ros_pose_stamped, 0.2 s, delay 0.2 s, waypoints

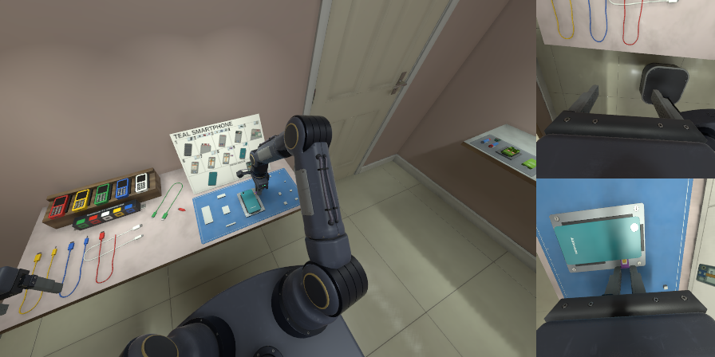R 539 -197 20, 0 8 -100, 100 -1 0, 16. L 323 468 226, 0 0 -100, 0 -100 0, 96. Base. Head -24 50. Camera 43 -30 736, 59 -26 -77, -40 -92 0
right_pose: {position: {x: 0.5395, y: -0.1968, z: 0.0205}, orientation: {x: -0.711, y: -0.702, z: -0.029, w: 0.030}}
right_gripper: {position: 0.0158}
left_pose: {position: {x: 0.3235, y: 0.4685, z: 0.2257}, orientation: {x: 1.000, y: 0.001, z: -0.002, w: 0.000}}
left_gripper: {position: 0.0960}
base: {forward: 0.0000, left: 0.0000, turn_left: 0.000}
head: {pan: -0.415, tilt: 0.870}

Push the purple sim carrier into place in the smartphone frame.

right_pose: {position: {x: 0.5395, y: -0.1947, z: 0.0222}, orientation: {x: -0.711, y: -0.703, z: 0.001, w: -0.002}}
right_gripper: {position: 0.0099}
left_pose: {position: {x: 0.3232, y: 0.4686, z: 0.2256}, orientation: {x: 1.000, y: -0.005, z: 0.002, w: 0.002}}
base: {forward: -0.0001, left: 0.0000, turn_left: 0.000}
